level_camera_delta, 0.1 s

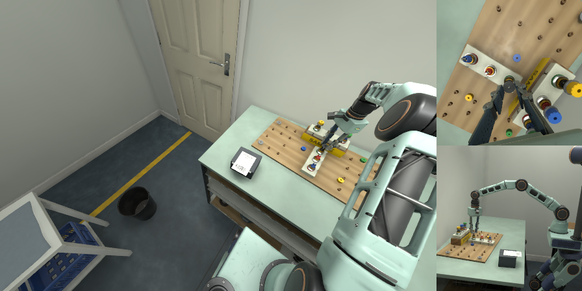R 548 564 460, -1 100 -1, -9 0 100, 30. Base. Camera 672, 0 78 62, 100 0 0

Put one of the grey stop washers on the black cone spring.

R500506500500500500494
